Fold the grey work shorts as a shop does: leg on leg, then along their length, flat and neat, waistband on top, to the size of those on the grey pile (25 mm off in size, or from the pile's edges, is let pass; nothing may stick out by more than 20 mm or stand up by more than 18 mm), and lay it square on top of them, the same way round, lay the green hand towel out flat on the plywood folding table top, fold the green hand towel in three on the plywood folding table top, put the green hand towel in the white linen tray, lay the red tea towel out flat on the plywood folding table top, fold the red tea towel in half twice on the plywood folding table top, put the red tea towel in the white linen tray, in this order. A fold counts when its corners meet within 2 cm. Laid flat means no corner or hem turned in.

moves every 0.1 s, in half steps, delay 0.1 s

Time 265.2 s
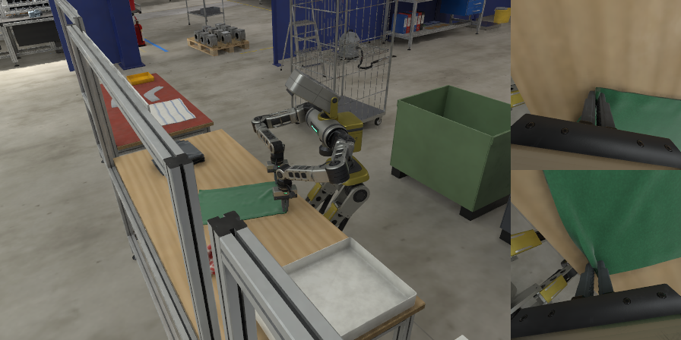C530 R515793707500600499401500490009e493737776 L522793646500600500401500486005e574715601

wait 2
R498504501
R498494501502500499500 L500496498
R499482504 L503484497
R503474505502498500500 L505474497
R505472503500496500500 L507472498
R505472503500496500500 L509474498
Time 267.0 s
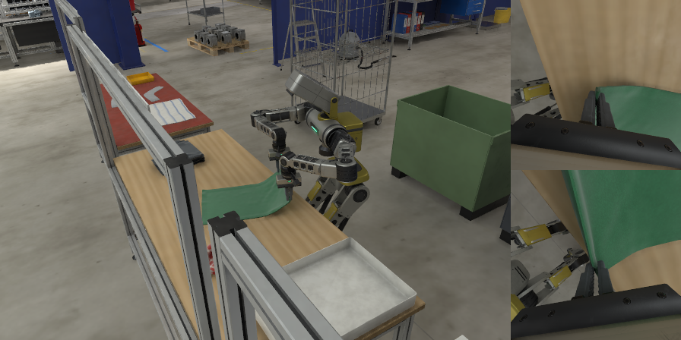C530 R519776709500600500401500487009e492728776 L527776645500600500401500486005e583712600

hold
R486490499500500498500 L484490496500500498500
R470478497501500496500 L468478494501500496500
R460476494501502496500 L461476492499502496500e467474510
R460480494501502496500 L459478492499502496500e464476512
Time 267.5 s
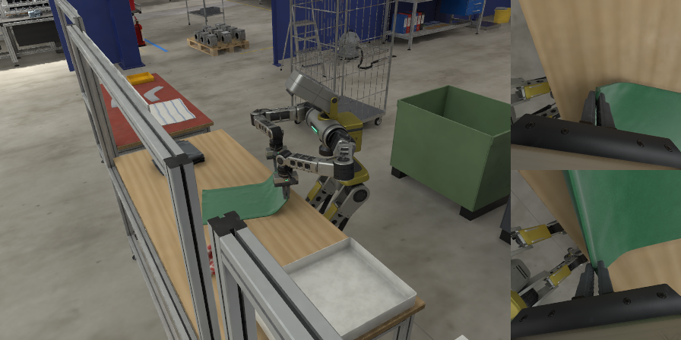C530 R514773708502600501401502487009e492726776 L522773644502600501401502486005e580711601

R460486494501500494500 L459484492501500496500
R458490494501500494500 L459490492501500494500
R456494493501500496500 L457494491500502494500
R456496493501500496500 L456496493499500496500
R456498493501500494500 L456498493501500494500
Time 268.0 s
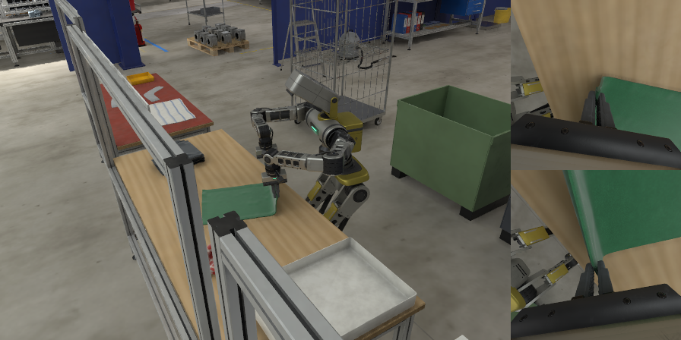C530 R503769706507600501401507487009e492725777 L511769642507600501401507487005e569706604

R456498493501500494500 L457498491501500494500
R456498493501500494500 L457500491500500494500
R458500496501500496500 L457502491499500496500
R458506496501500496500 L457504491501500496500
R458512494501500496500 L459510492501500496500
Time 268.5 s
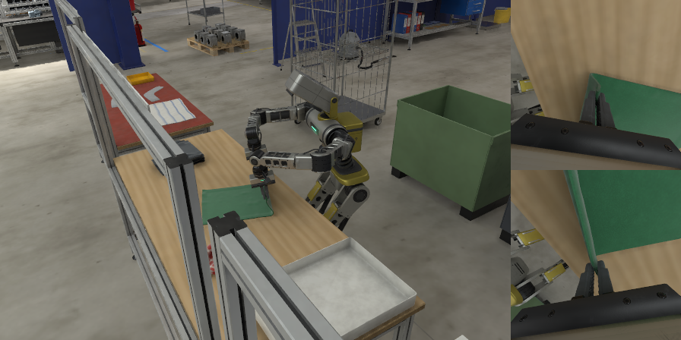C530 R491769705513599502402513488009e492724775 L498769640513599502402513487005e558706609

R458516494501500496500 L459516492499500496500e461502525
R458520494501500496500 L459520492499500496500e460502527
R462524495501500496500 L461520492499500496500
R462526495501500496500 L463524493499500496500
R464526495501500496500 L465526493501500494500
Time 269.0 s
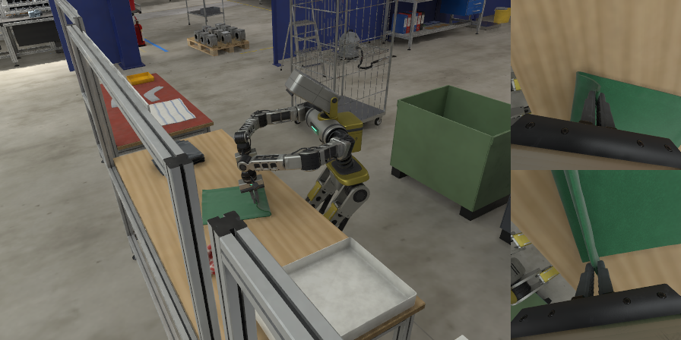C530 R480774703518598503402518488009e493726770 L487774638517598503402517487005e547707616

R464528495501500496500 L465526493501500494500
R466532496501500496500 L467530492499500496500
R468534496501502496500 L471532493499500496500
R472536497501502496500 L473534493499500496500
R474538498501500496500 L472536495500500494500
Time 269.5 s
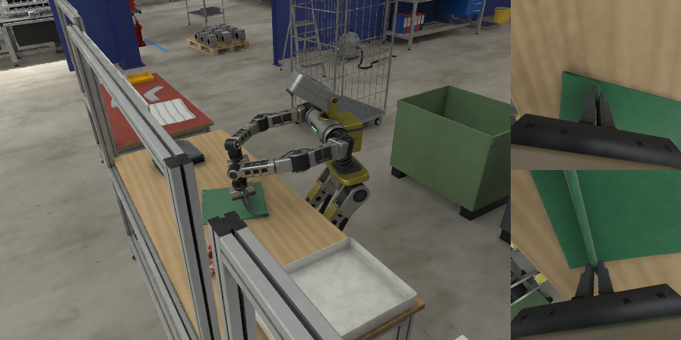C530 R471782701523597503403523488009e495729762 L478782636522597504403523487005e537714625

R476538498501500496500 L476538496
R478538499501500496500 L481536495501500496500
R488524499 L489522495
R496510501
hold
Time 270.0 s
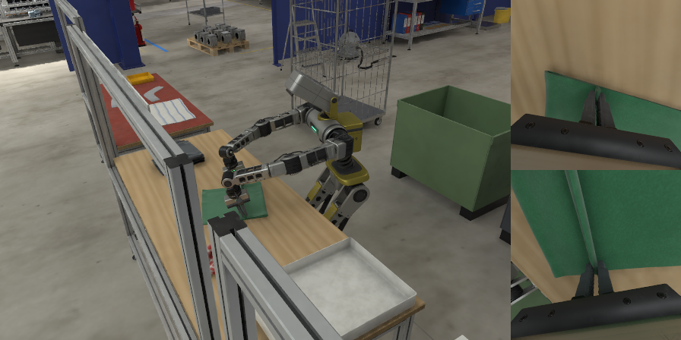C530 R466790700526596503404527488009e498732754 L473791636526596505404526487005e529722634

hold
R500498500502500500521 L500498498498500500525
R500496500502500500537 L500494498498500500540
R498488500 L498486500500502500535
R498484500 L498482501
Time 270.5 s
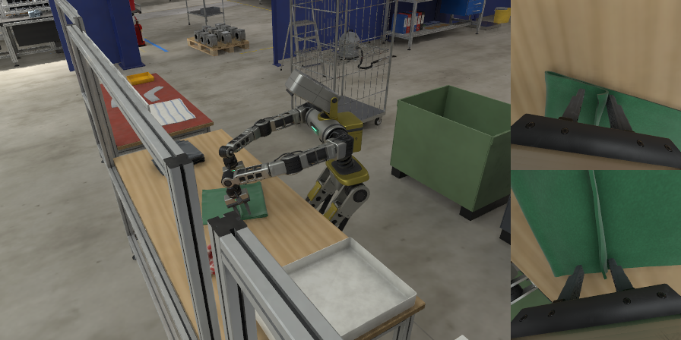C530 R466789701526596504404526488046e498732753 L473790635526596504404526487045e529722634

R498488500 L500488502
R500494500 L500494500
R496486499 L496486499
R494474499 L492474500
R494468499 L492468500
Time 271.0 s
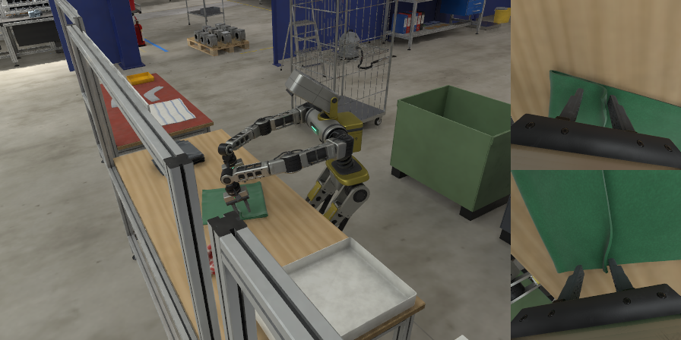C530 R465785700526596504404526488046e498730753 L472786635526597504404526488045e529720635

R492470498 L494470500
R494482499 L496482499
L498494500
hold
hold
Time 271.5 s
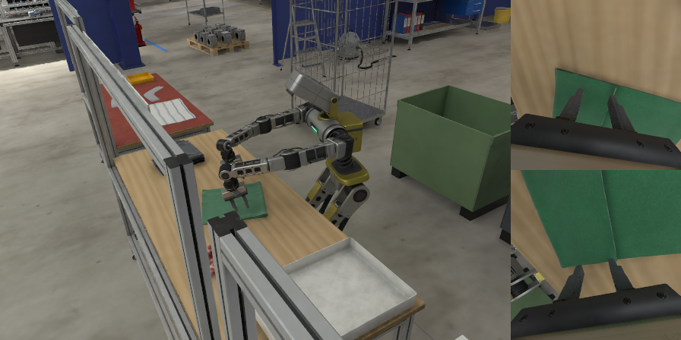C530 R463780700526596504404526488046e498726751 L471780635526597504404526488045e528718637

B501500500
B509500500
B524500500
B539500500
B549500500
B551500500
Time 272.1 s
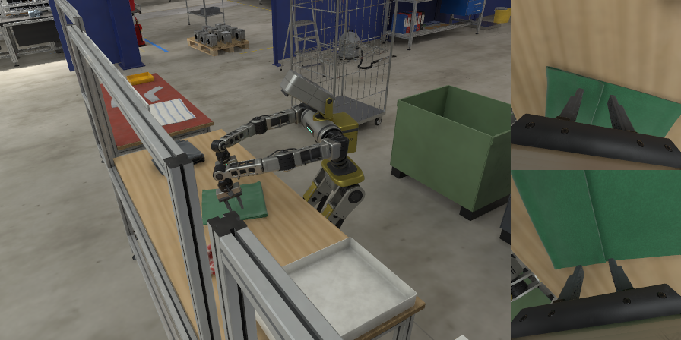C530 R454780698526597504404526488046e489726748 L462780633526597504404526488045e519718634

B546500500
B535500500
B519500500
hold
hold
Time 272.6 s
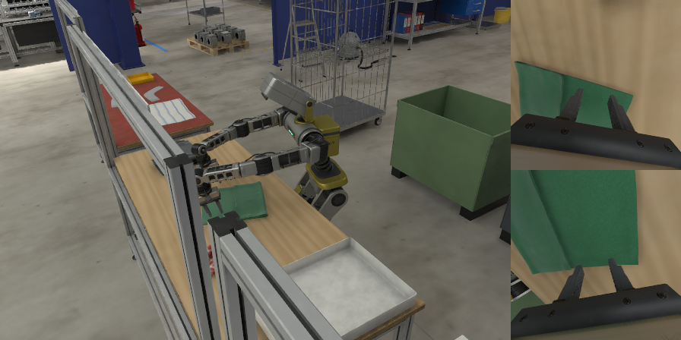C530 R433781693526596504404527488046e468726743 L440781628526596504404527488045e498718629

hold
hold
hold
hold
R481500501499500506500 L483500502499500506500
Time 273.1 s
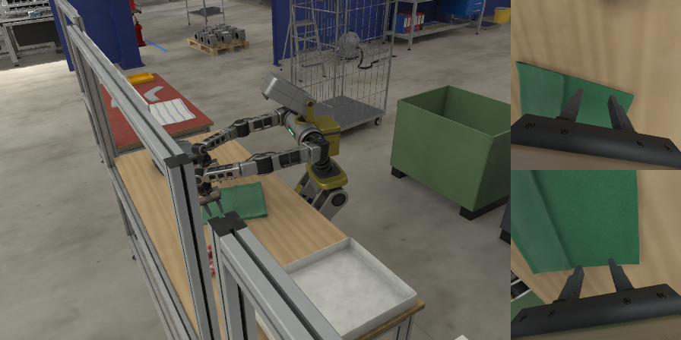C530 R434780693526597504404526488046e469726743 L441780628526597504404526488045e498718629

R462502503498500510500 L465502501500500510500
R456504503499498514500 L458504504499500512500
R458506502498498516500 L460508504496498516500
R458510502498500518500 L460510502496498517500
R460514502498500518500 L463512501498500518500
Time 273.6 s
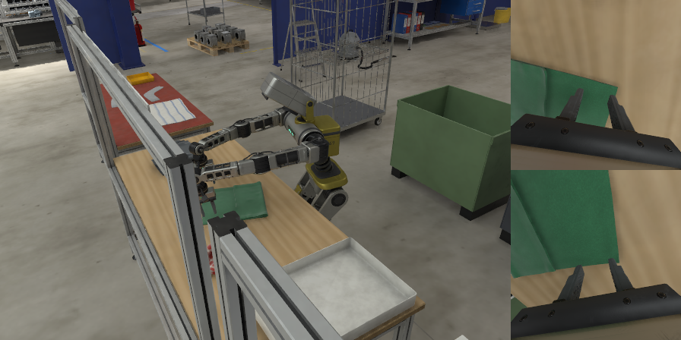C530 R424781694515599503402515487046e471725739 L432782629515599502402515487045e495720636

R469518500497498520500 L471516501497500520500
R481520501495498519500 L481520501497498520500
R491528502497500512500 L492528500499498514500
R498534500499500504500 L498534500
R500524498 L500524500
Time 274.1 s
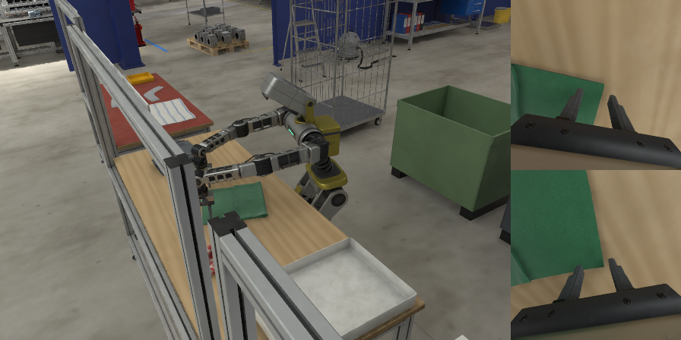C530 R418788694500600500401500486046e468728746 L426788629500600500401500486045e497721631

hold
hold
hold
hold
R500502500 L500504498
R500508500 L500508498
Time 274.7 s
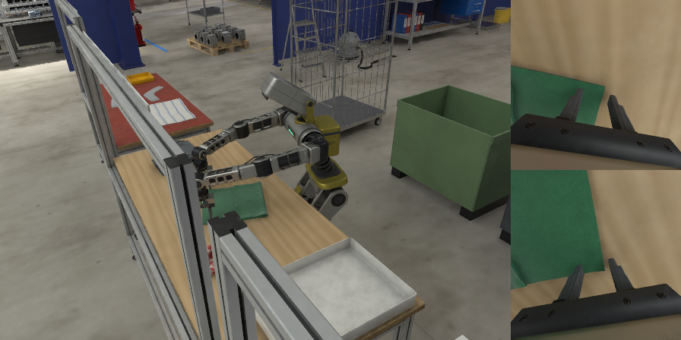C530 R418790694500600500401500486046e468729746 L426790629500600500401500486045e497722631

R500510500 L500510500
R500510500 L502510500
R500510500 L502510500
R500510500 L500510500
R500508500 L500510500500502500500
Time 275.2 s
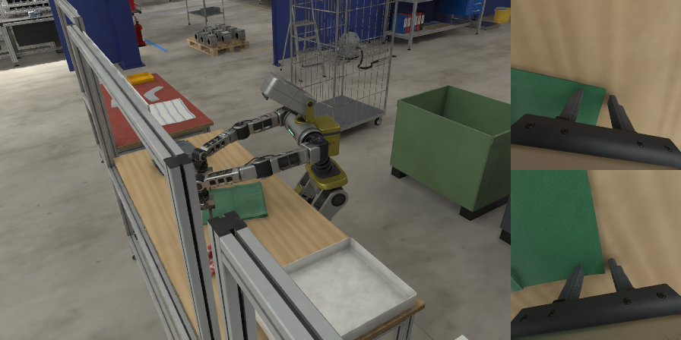C530 R418792694500600500401500486046e468730745 L426792629500600500401500486045e497724631

R500508500 L500508500
R500510500 L500510500
R500512500 L500512498
R500500500 L500502500
hold
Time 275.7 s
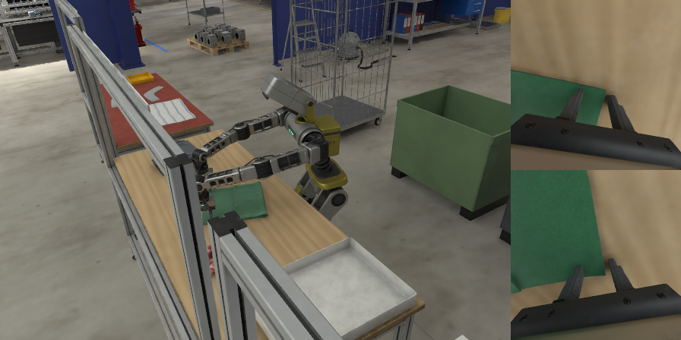C530 R418793694500600500401500486045e468731744 L426793629500600500401500486045e497725632

hold
R500502500
hold
L500502500
hold
R500504500 L500504500
R500506500 L500506500
hold
R500506500500500500496 L500508500500500500496
R502506500 L502508500
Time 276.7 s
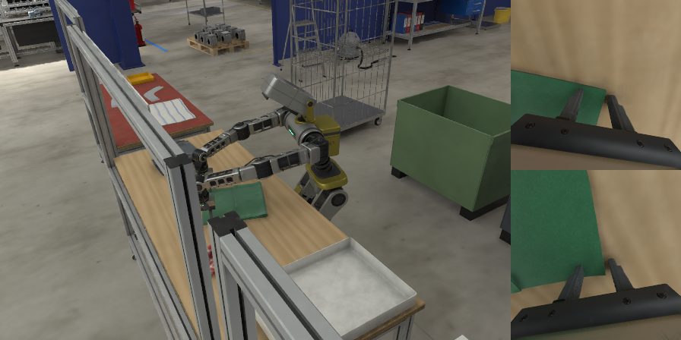C530 R418793694500600500401500486045e468731745 L426793629500600500401500486045e497724631

R504506499500500500493 L504508499500500500495
L504508499
R504508501500500502493 L504508499500500500493
L506508500
R504508501500500500497 L504510501498500500497
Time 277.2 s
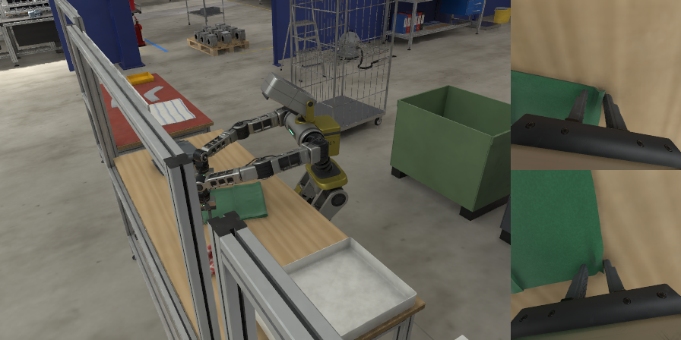C530 R419793694499600499401499486029e467731747 L427793629500600500401500486029e498724630

R506508501 L506510500
R504508501500500500495 L506510500500500500495
R506508500 L506510500
R504508499502500499495 L504510501500500500496
R506508501 L506510501
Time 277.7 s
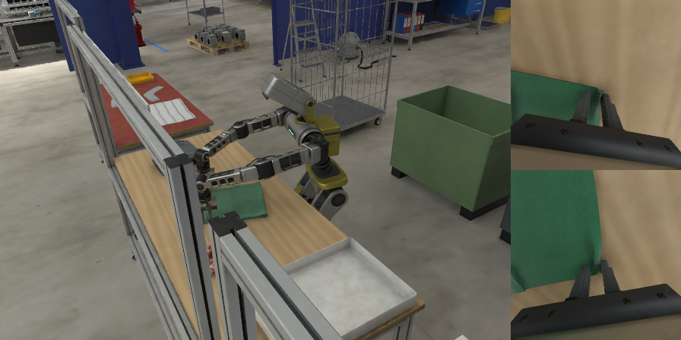C530 R420793694500600500401500486017e467731749 L429793629500600500401500486017e499723628

R506508501500500500496 L506510500500500498495
R506508501 L508510500500500498500
R504508501500500500495 L506510500500500500496
R506508500 L506510500
R506508500500500498495 L506510500500500498495
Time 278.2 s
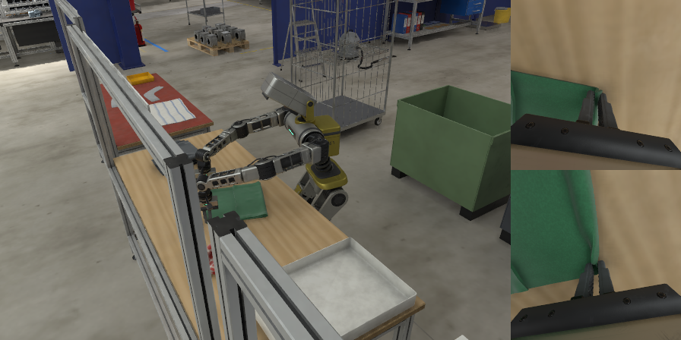C530 R421793694499600500401499486010e466731751 L430793629499600500401499486010e500722626

R508508500500500498495 L510510500500500498495
R510508502 L512510501
R508510502
R504510501
hold
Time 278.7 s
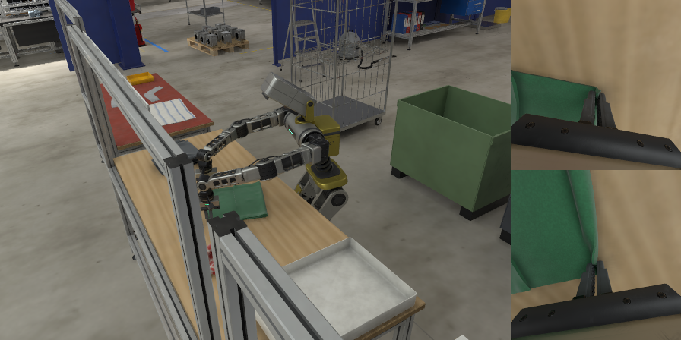C530 R423793695500600500401499486006e466731752 L431793630499600500401499486006e501721624

R502508500
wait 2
R506488501 L506490500
R508468500 L510470500499502498500
R508456500500502500490 L510458500499502498490
R512454503 L512454503
R516456504 L516456504500500502500
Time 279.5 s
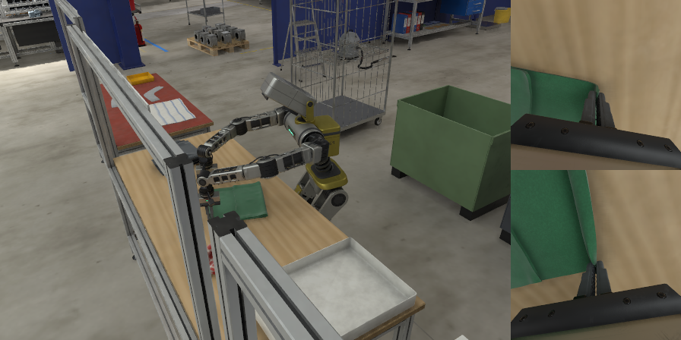C530 R425786695500600500401500487005e465729754 L433786630501600500401500487004e503718622

R522458503501500502500 L520460503
R526462502501500504500 L526462502500500502500
R528466503 L528464505500500502500
R532468506500500502500 L532468506500500502500
R536472505500500502500 L536472505501500502500
